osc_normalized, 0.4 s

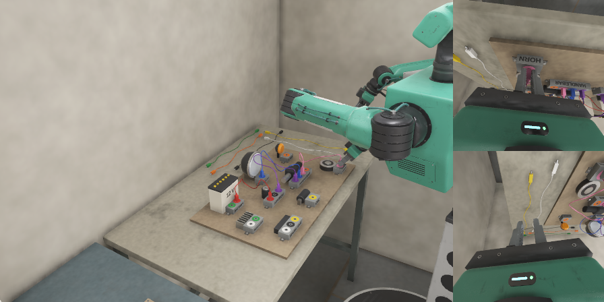R 523 -336 1041, 45 24 -86, -47 88 0, 22. L 427 -113 905, 57 8 -82, -14 99 0, 11. Base. Camera -354 1196 1740, 68 -58 -46, -67 -74 -6

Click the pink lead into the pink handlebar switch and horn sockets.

[-0.001, 0.000, 0.001, 0.000, 0.000, 0.000, 0.60, -0.005, -0.001, -0.050, 0.000, 0.000, 0.000, 1.00, 0.000, 0.000, 0.000]
